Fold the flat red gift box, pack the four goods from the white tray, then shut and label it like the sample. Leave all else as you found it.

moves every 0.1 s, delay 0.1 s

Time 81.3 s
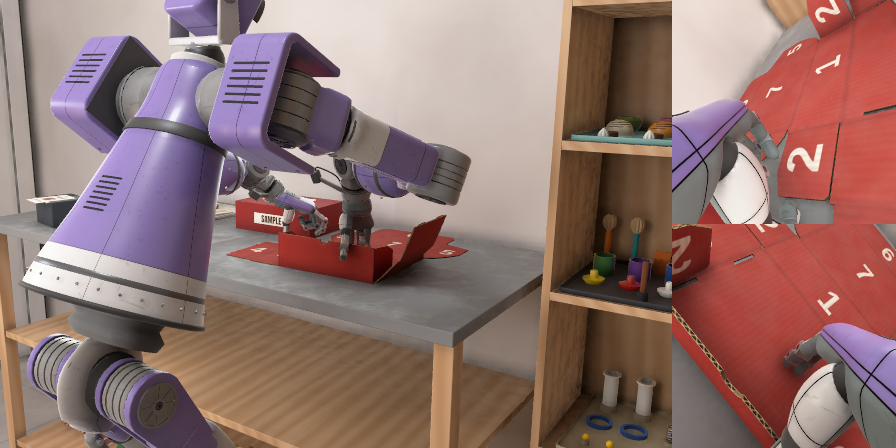C513 R509601614493593464520537591096t515489623i524606624m506604625r490540566e548545545 L481608684517598511402518494029t516483607i516423608m506457574r490460566e400553628

Rt499507501m504519497
Rt499506501m504520497 L501502502
Rt499504501
Rt498502500m504521496
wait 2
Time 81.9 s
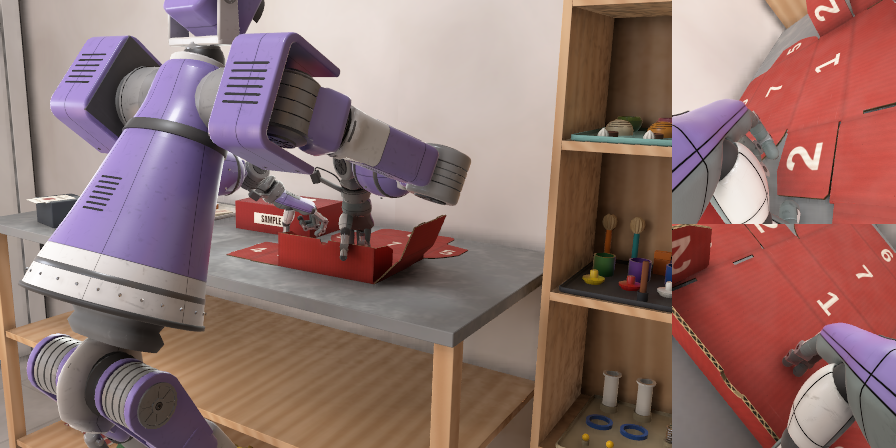C513 R509602614493593464521536591096t515490623i524606624m506603626r490540566e548545545 L480608684517598511402518494029t516483607i516423608m506457574r490460566e400553628

Rm504522495 L501508501
L500512499
Rm504523495 L503509498
L505504499
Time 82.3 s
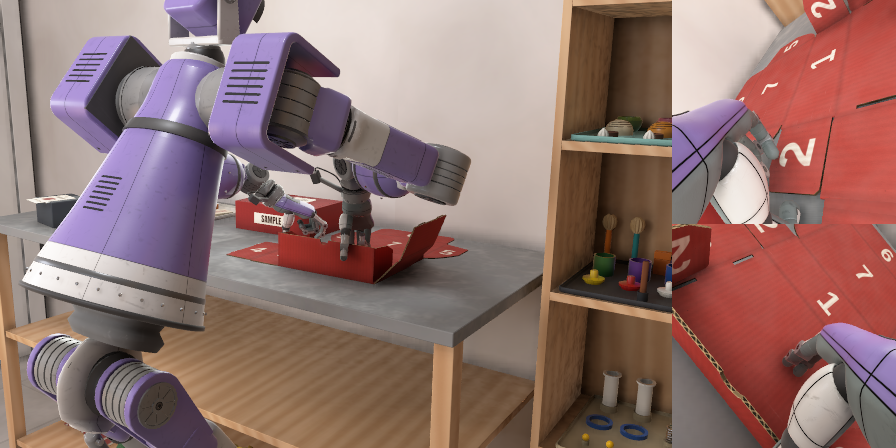C513 R509602614493593464521536591096t515491623i524606624m506603625r490540566e548545545 L480611683517598511402518494029t516483607i516423608m506457574r490460566e400554627

L507503498
Rm503524495 L507502498
Rt499502500 L505502499
L505501500500500500500t501500500
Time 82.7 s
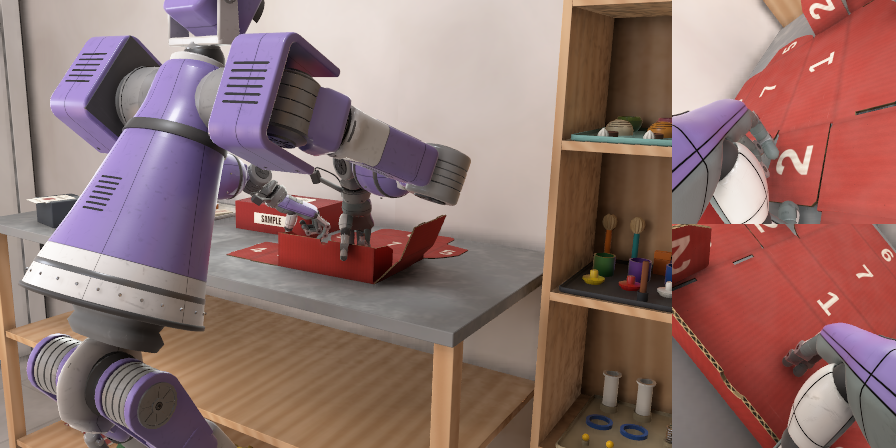C513 R509602614493593464521537591096t515491623i524606624m506603625r490540566e548545545 L482611682517598511402517494029t515484607i516423608m506457574r490460566e400554627

Rm504525494 L504499500501500501500
Rt499502501 L505496500501500502500t502500500
L505493500502499503500e497491505
L506489499503499505500t503499499
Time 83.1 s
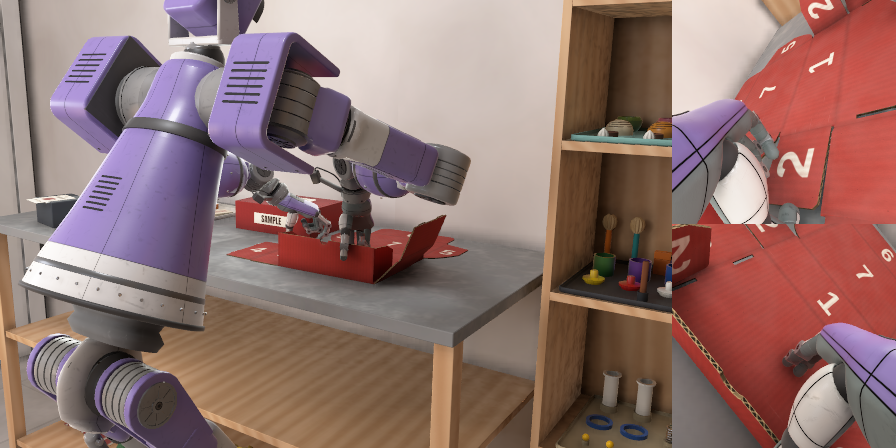C513 R509602614493593464521537591096t515490623i524606624m506603625r490540566e548545545 L483609682514598513401515494031t515485607i516423608m506457574r490460566e400553628

Rm504526494 L508485497504499507500t503498499
Rt499503501 L511483495504499508500
Rm504526493 L516481493505499509500t504497499
L519481491506498510500
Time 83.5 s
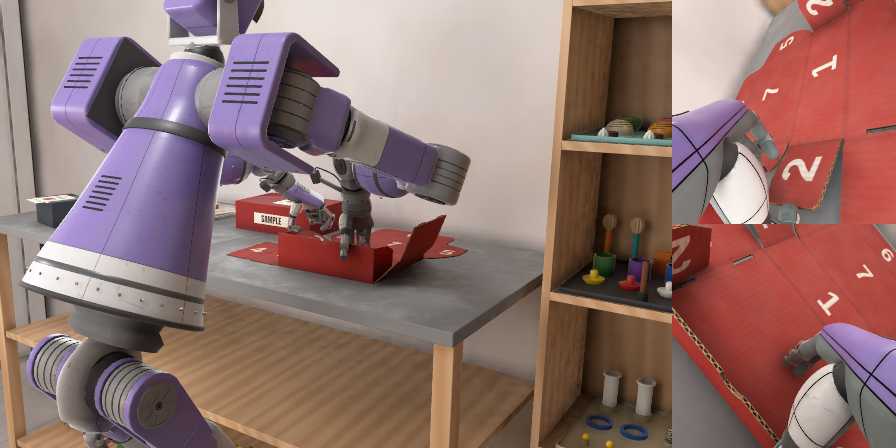C513 R509602614493593464521537591096t515489623i524606624m506603625r490540566e548545545 L484602681503598520400504493030t514485607i516423608m506457574r490460566e399548630

Rm504527493 L514490493504499507500
L508499497t504497499
Lt504498499
hold
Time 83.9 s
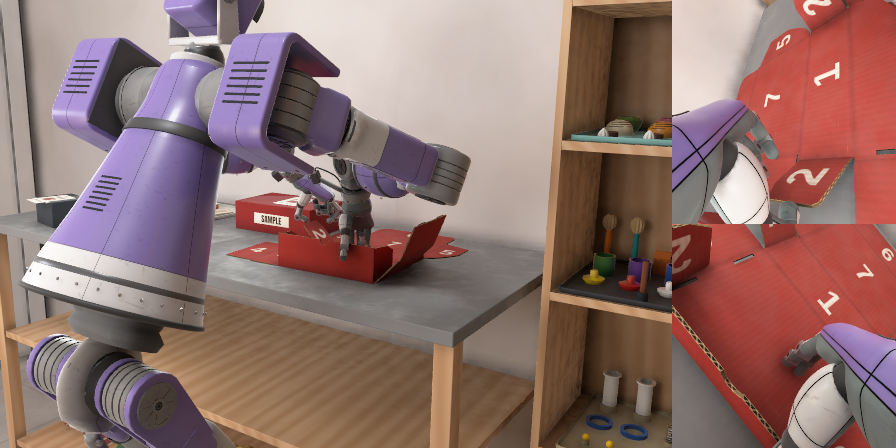C513 R509602614493593464521537591096t515489623i524606624m506604625r490540566e548545545 L488597679495597525400497492029t516483607i516423608m506457574r490460566e403544632

hold
Rt500503500
hold
hold
hold
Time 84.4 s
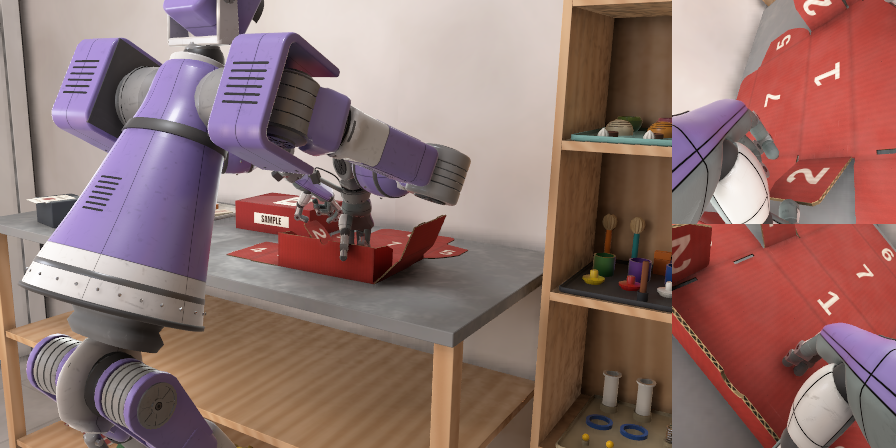C513 R509602614493593464521537591096t515491623i524606624m506604625r490540566e548545545 L488597679495597525400497493028t516483606i516423608m506457574r490460566e403544632

L489514509496501493500t503500499
L476524517494503486500
L478532516493503483500
Rm503526494 L489531509494502484500t498501500
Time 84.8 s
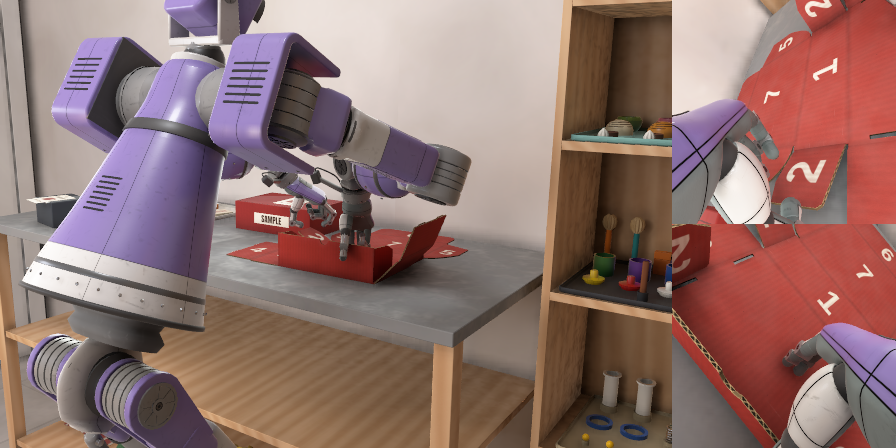C513 R509602614493593464521536591096t516491623i524606624m506604625r490540566e548545545 L483602682505598520400506495027t519482606i516423608m506457574r490460566e398547630

Rt498501501 L500523502495502486500
L508509498496502489500
L514502493498501494500
Rt498504501 L518498491t499501500
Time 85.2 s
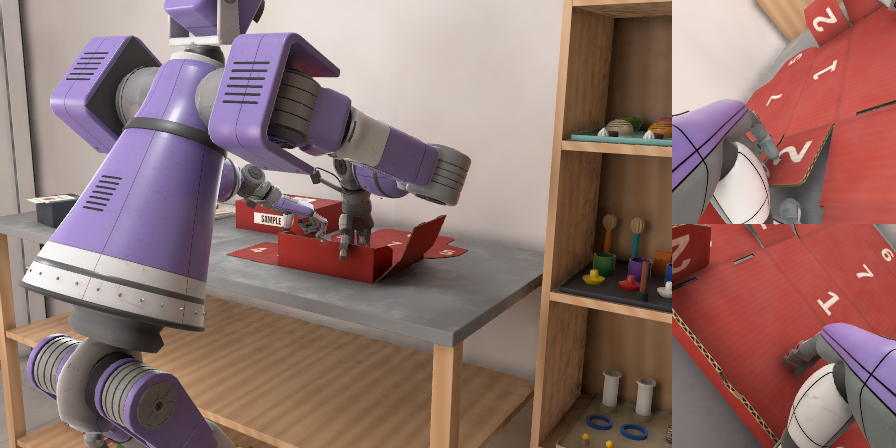C513 R509602614493593464521537591096t516488622i524606624m506604625r490540566e548545545 L482610682527596512404527497028t517483606i516423608m506457574r490460566e398556626

L518487493500502497500
L518474496500503493500e500494504
L524471493500505495500
L533474487500506498500
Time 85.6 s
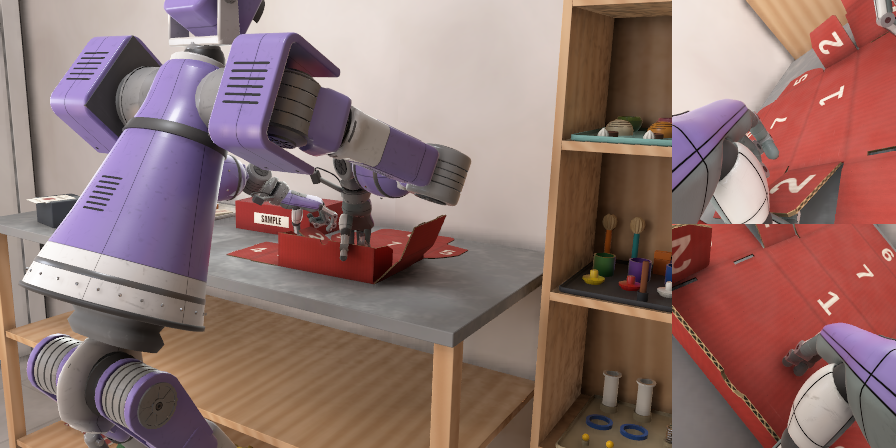C513 R509602614493593464520537591096t515490623i524606624m506604625r490540566e548545545 L490603679533594512406534499029t516483607i516423608m506457574r490460566e399555626

L539487482500507501500
L540500480500506504500
L537514482500505506500
L532524484501504507500
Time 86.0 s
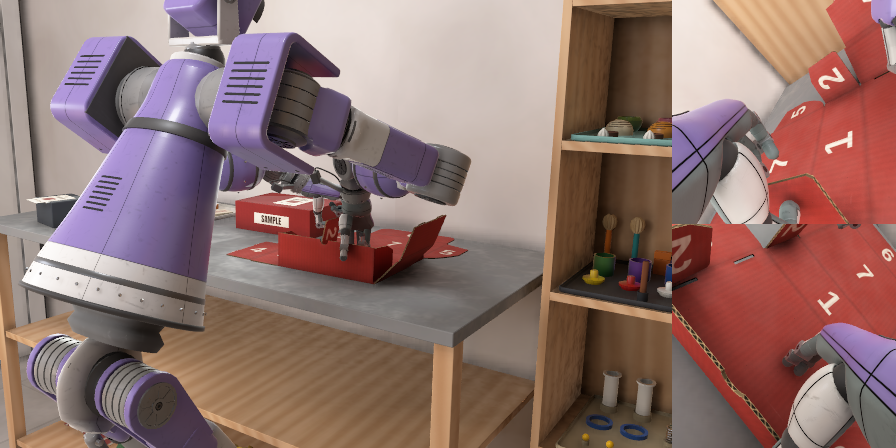C513 R509602614493593464520537591096t515490623i524606624m506604625r490540566e548545545 L505596671534594509406533508029t516484607i516423608m506457574r490460566e409553628

L523529489501502505500
L514527494500500503500
L507519498
Rt499502500
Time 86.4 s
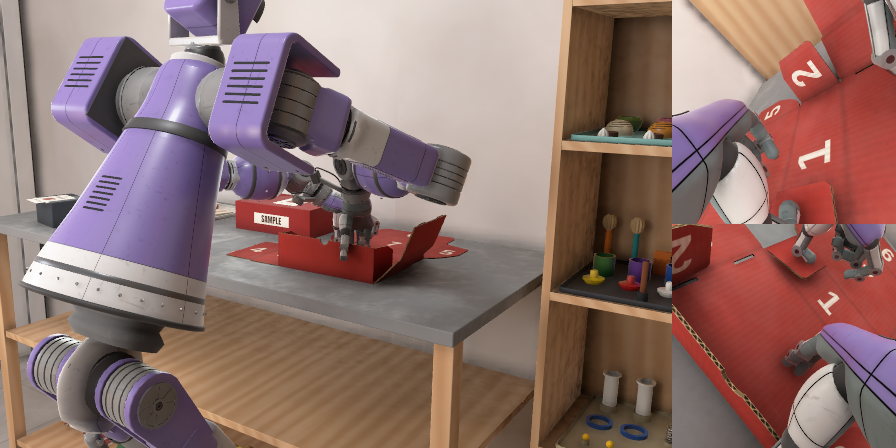C513 R509602614493593464520536591096t515490623i524606624m506604625r490540566e548545545 L515606665527596508404526512029t516483607i516423608m506457574r490460566e421555626

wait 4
Lt500501501
hold
hold
hold
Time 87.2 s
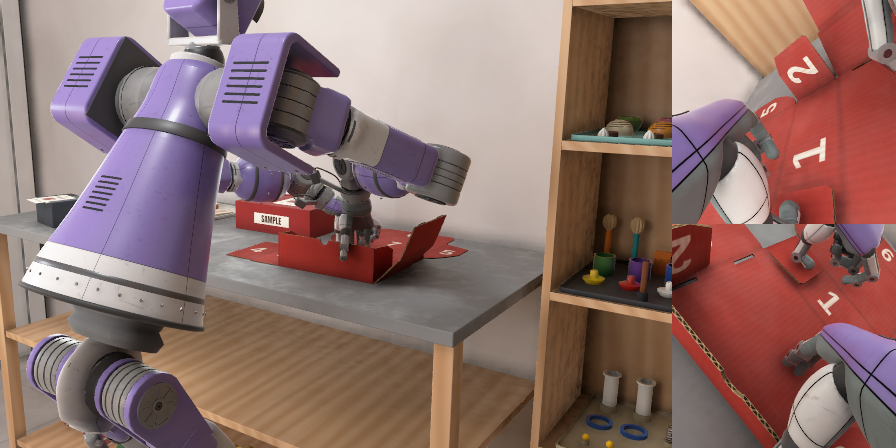C513 R509602614493593464521536591096t515491623i524606624m506604625r490540566e548545545 L516607665526596508404525512029t516484607i516423608m506457574r490460566e422555625

L501505502
hold
Lt500501500
L494495506501500498500t501494500i501505500
L483478513502501495500e471495509
L473470519504501494500t501496500i501505500e464491511
L468477522506502497500t500498500i500505500
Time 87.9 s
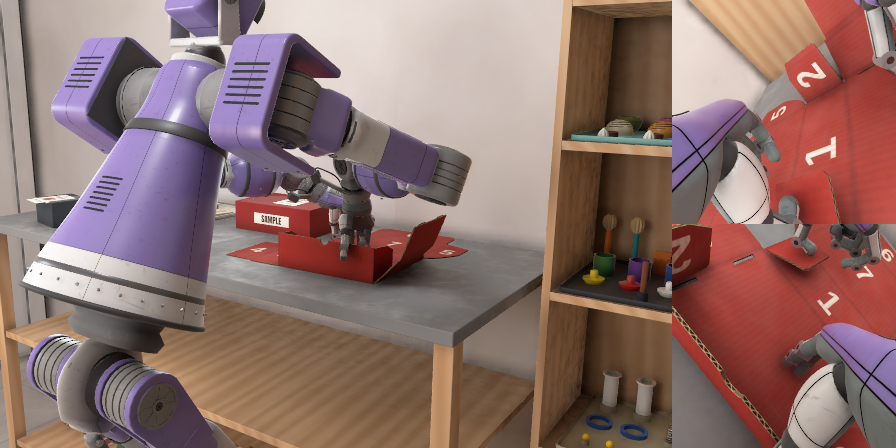C513 R509602614493593464520536591096t515491623i524606624m506604625r490540566e548545545 L511601668530595511405529513022t517479607i517427608m506457574r490460566e416554627

L473489520507506501500i500505500
L484498513507510506500t500498499i500505500
L493502509508512510500t500498499i500505500
L495504508508513511500t501496500i501505500
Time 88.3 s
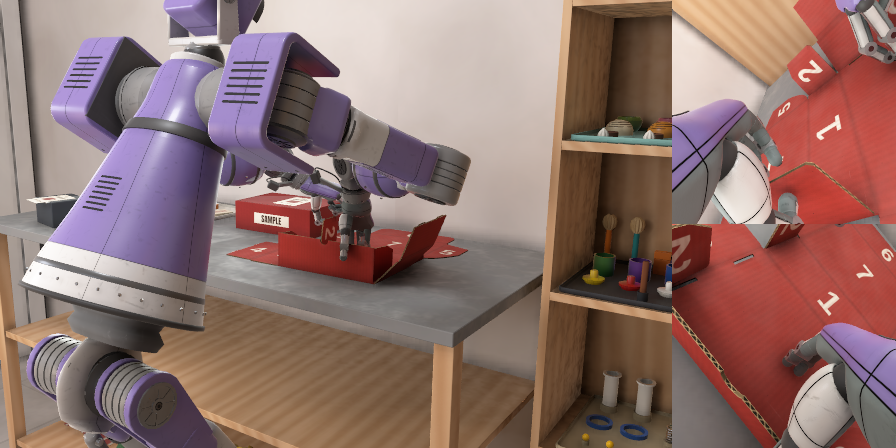C513 R509602614493593464521536591096t515491623i524606624m506604625r490540566e548545545 L500596675528594518406523526017t517477606i517433608m506457574r490460566e408550630

Rm503526493 L495504508508513511500i501505500
L494504508508513511500t501496500i501505500
L496504506506510508500t500496500i500505500
L499503504503504504500t500496500i500505500
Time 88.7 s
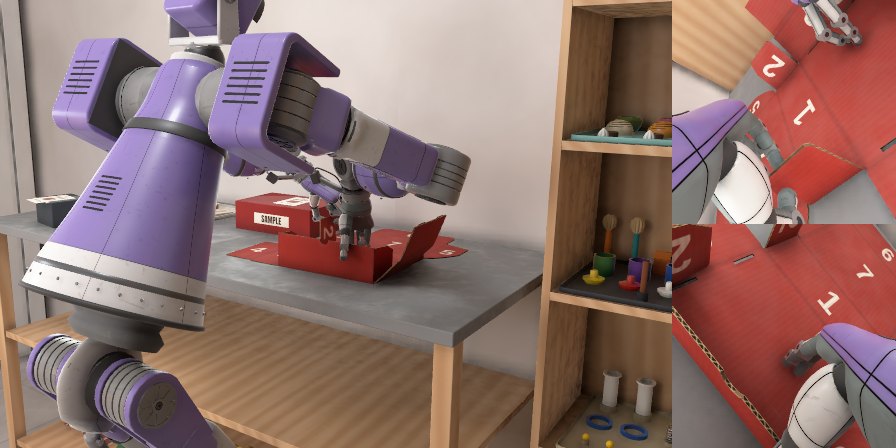C513 R509602614493593464520537591096t515491623i524606624m506604624r490540566e548545545 L497596677517595526411503546010t518473607i518439608m506457574r490460566e414545631

Lt500496500i500505500
Lt500496500i501505500
Lt500496500i501505500
Rm503526494 Lt500496500i501505500
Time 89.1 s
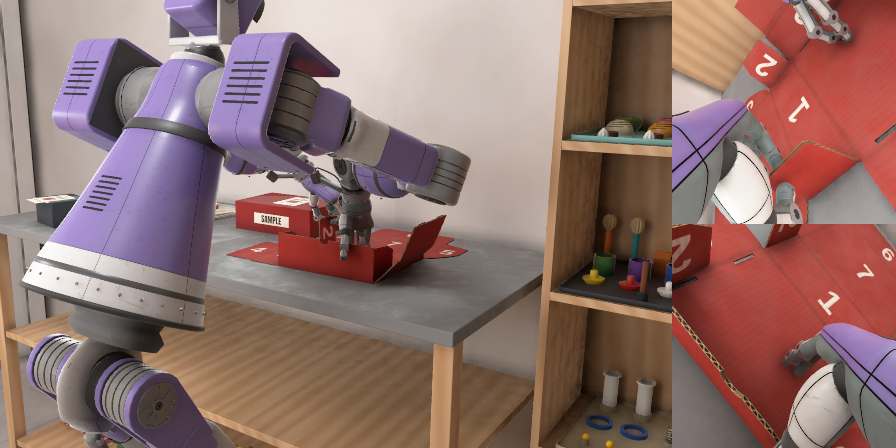C513 R509602614493593464520537591096t515491623i524606624m506604624r490540566e548545545 L497597678516595527412501548002t517468607i519444608m507457573r490460566e415544632

Rm503525494 Lt500496500i500504500
Rt499502500 Lt500496500
Rm503525495 Lt500496500
Rt499502501 L500501500502500499500t501495497i502506496
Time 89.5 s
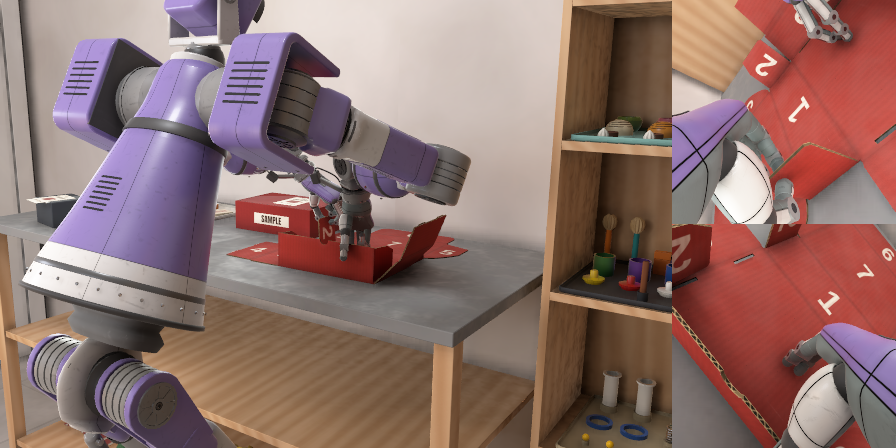C513 R509602614493593464520537591096t515491623i524606624m506604624r490540566e548545545 L497597678516595527412501548000t517464607i519448608m507457574r490460566e415544632

L496497494507500497500t502486490i503515489m500500497r500500498
L491493488512500494500t503479483i505521481r500500497
L488492483515499492500t503478484i504521481m500500497
Rt499504501 L488494481515499492500t504477484i505523480m500500497r500500497e454502496
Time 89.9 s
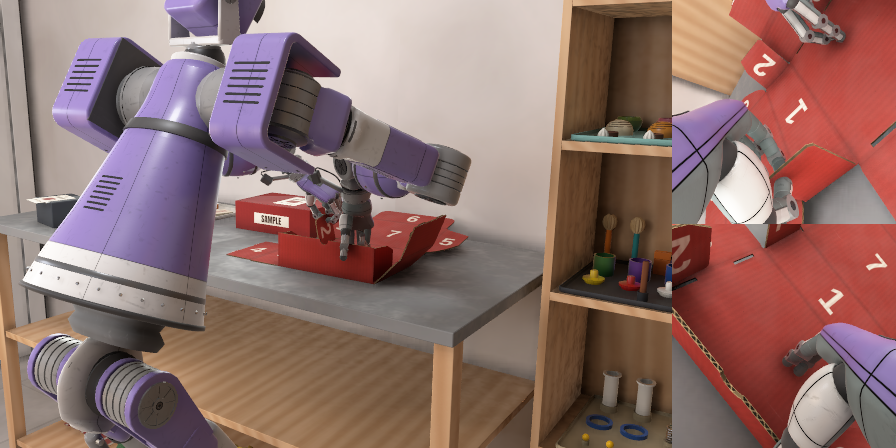C513 R509602614493593464520537591096t515488623i524606624m506603624r490540566e548545545 L495594674521589540412500547000t517462606i520449608m507457571r490460564e405546632

L488497481515499493500m500500497r500500497e460500495
L488500480515499493500m500500497
Rm503525495 L487504479514500492500t504477483i506523479m500500497r500500497
L487507480514500492500
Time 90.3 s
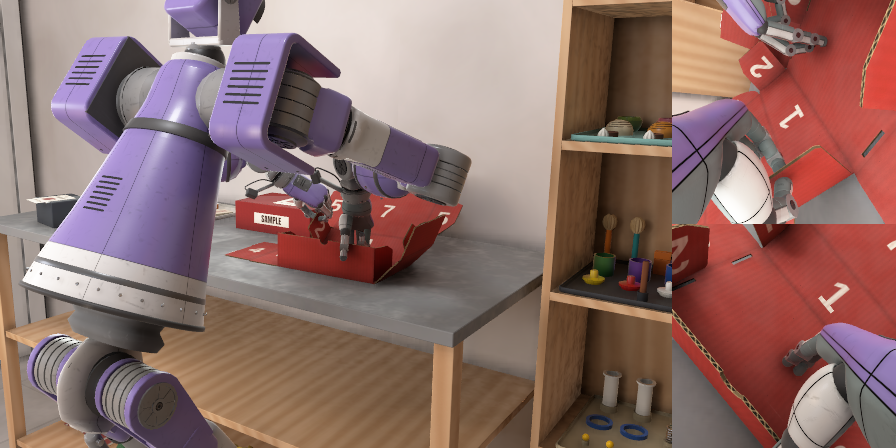C513 R509602614493593464520536591096t515490623i524606624m507604625r490540566e548545545 L490591666530574560411499546000t517462607i519449609m507457568r490460560e388547629

L488510481514499493500m500500497r500499497
Rm502524495 L489513481514498493500
L489516483514498493500
L490519485514498492500m500499498r500499499
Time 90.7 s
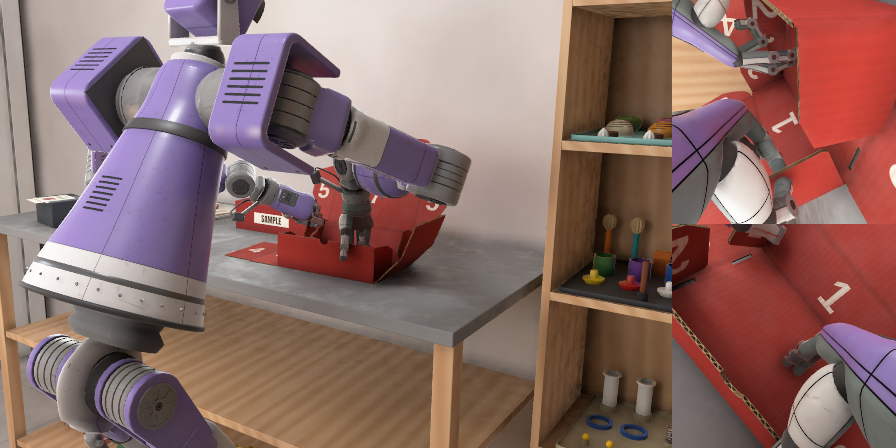C513 R509602614493593464520536591096t515490623i524606624m507604625r490540566e549545545 L486593658537554575411499545000t517462607i519449609m507456565r490459557e377555620

L491521487514498492500
L491521490512498494500
L495515496507498497500m500499499r499499499
hold
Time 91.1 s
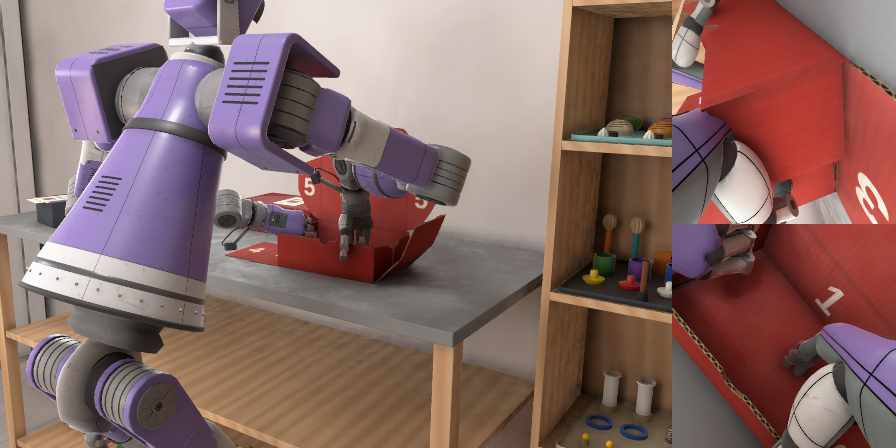C513 R509602614493593464520536591096t515490623i524606624m507604625r490540566e548545545 L483597653541535584410501543000t518462607i519449609m507455563r490458556e372569605

Rm501524495
L498510500
hold
hold
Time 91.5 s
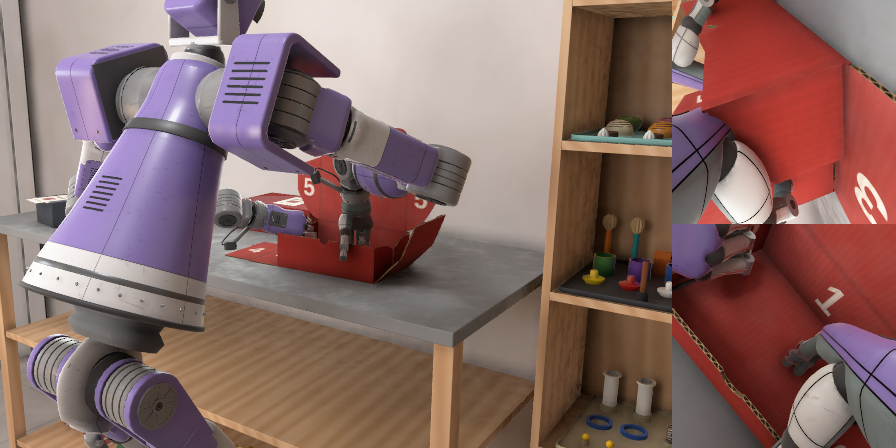C513 R509602614493593464520536591096t515490623i524606624m507604625r490540566e548545545 L483598652540537584410500543000t518462607i519449609m507455562r489457556e372569605

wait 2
Rt500502500
R499507493496500502500t500506502i500493501m500502500
R495485483501500500500t500505502i500487501m500491501e510491488
R495460481507499499500t500503501i500486501m500487501e517482482
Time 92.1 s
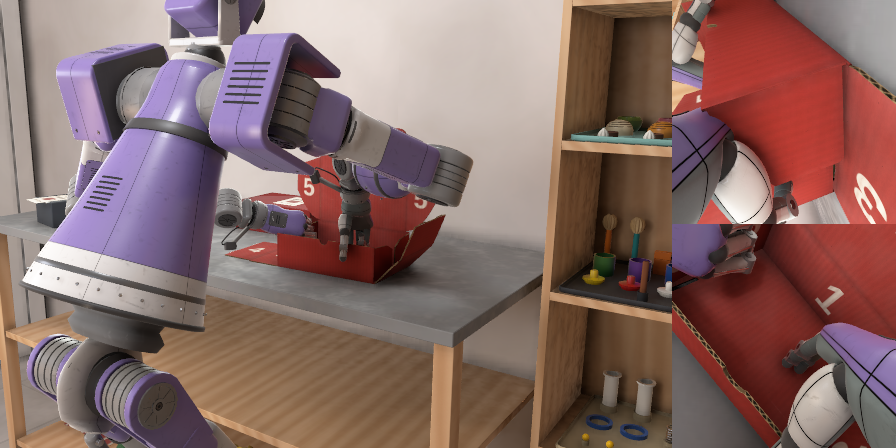C513 R509601612493593465520536591096t515493624i524601625m507609624r490540566e549545544 L483598652540537584410500543000t518462607i519449609m507455562r489457556e371569605

R502440490514499498500i500488500m500487501e518476481
R512441496518498497500t500499500i500490500m500489500e518477475
R523453497520493498500i500496500m500488500
R531467494520487500500i500496500m500495500
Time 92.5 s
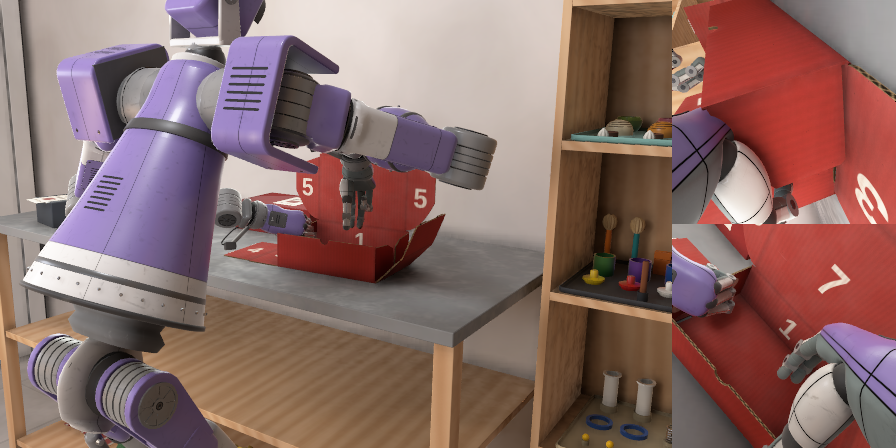C513 R511578609497599489518512598079t515494625i524586626m507591626r490540566e557536535 L483598652540537584410500543000t518462607i519449609m507455562r489457556e371569605

R537479491520483501500t500516502i499494500m500497500r500500499
R540486489520481501500t499500500i500499500m500499500r500500501
R542489488520480501500t500503499i500500499m500497500
R540491489519481501500t500502498i500502500r500500501
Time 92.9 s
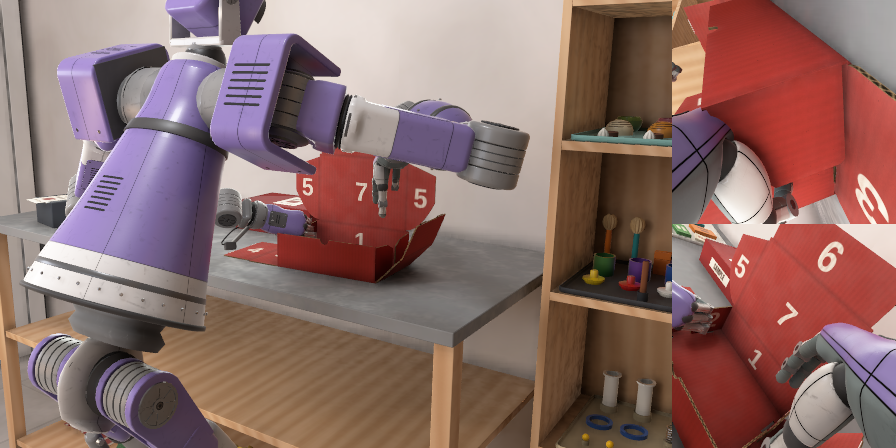C513 R528568606495598518492482598069t515500626i524582626m507585626r490540566e564532509 L483598652540537584410500543000t518462607i519449609m507455562r489457556e371569604

R535494491516484502500t500507499
R530498494514487502500t500509499
R528501495512487502500t500509501i500494500m500494499r500500499
R527505494511486503500t500499500i500499500m500500499e495519495
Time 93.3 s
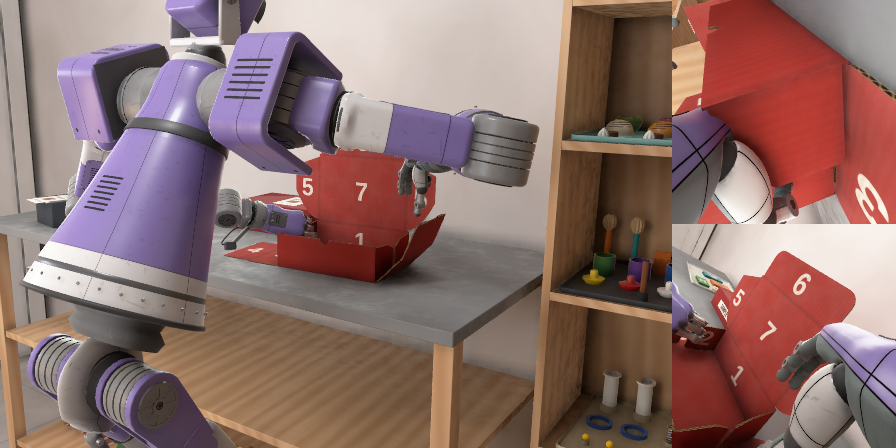C513 R543566603485591538471459587062t515507624i523583626m507583626r490540566e563528491 L483598652540537584410500543000t518462607i519449609m507455562r489457556e371569604

R528509494512485505500t500502500i500501500m500501500e494529503
R529512494512484507500e494531511
R533513493513482507500
R532514493513482507500
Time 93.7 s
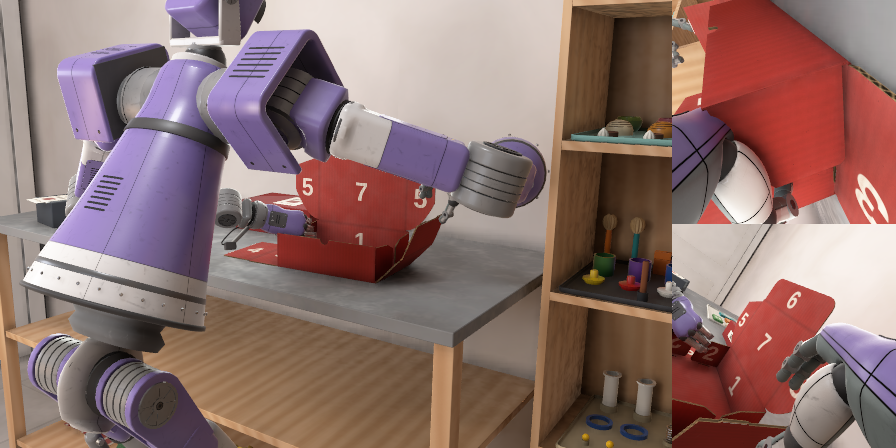C513 R555569600468582548457442570059t515509625i524583626m507583625r490540566e560538492 L483598652540537584410500543000t518462607i519449609m507455562r489457556e371569604

R519509496509489504500
R504503500503496501500
hold
R499501501
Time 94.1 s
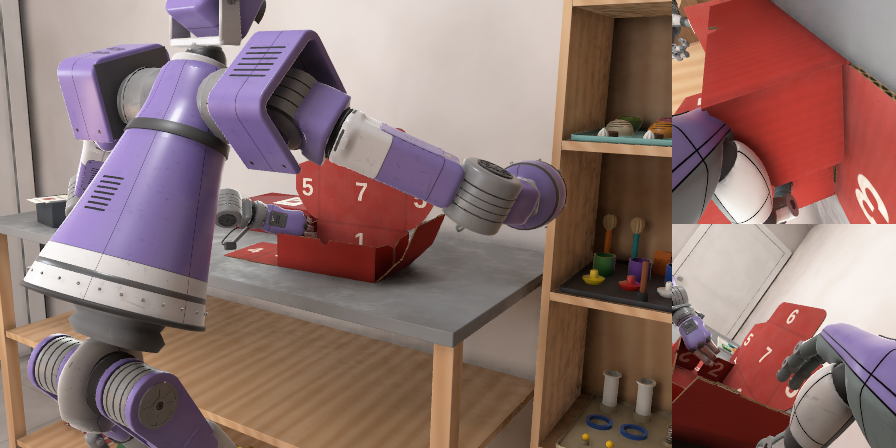C513 R562571599456574551452433556059t515510625i524583626m507583625r490540566e559546501 L483598652540537584410500543000t518462607i519449609m507455562r489457556e371569604

hold
R501506501
R502518503
R503529504500498500500
